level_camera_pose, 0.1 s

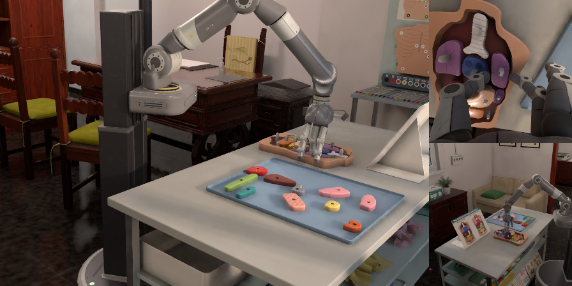R 404 576 1735, 0 100 1, -46 1 -89, 42, tips 0 -35 176, 30 99 175, 0 30 178, -30 95 176. Base. Camera 1450, 1 31 95, 100 -4 0
R601644684500600501454501411042t500500500i500500500m500500500r500500500 B500500500

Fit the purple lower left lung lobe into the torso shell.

R601642684500600501454501411044i500499500m500502500
